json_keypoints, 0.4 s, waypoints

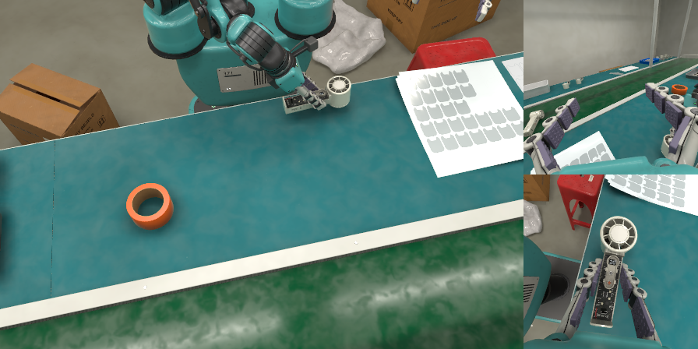R 317 147 808, -3 55 -83, 100 5 0, 33. L 358 390 1067, 88 -48 -7, -47 -88 11, 116. Camera 1051 -67 1714, -51 4 -86, 16 99 -4
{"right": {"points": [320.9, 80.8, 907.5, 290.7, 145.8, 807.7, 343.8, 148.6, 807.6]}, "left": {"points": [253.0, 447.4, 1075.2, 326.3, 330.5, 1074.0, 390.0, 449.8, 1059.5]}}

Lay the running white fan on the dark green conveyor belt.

{"right": {"points": [399.3, 85.1, 940.5, 374.6, 151.2, 840.6, 421.9, 151.6, 840.3]}, "left": {"points": [253.0, 447.2, 1075.2, 326.3, 330.4, 1073.9, 390.0, 449.7, 1059.6]}}
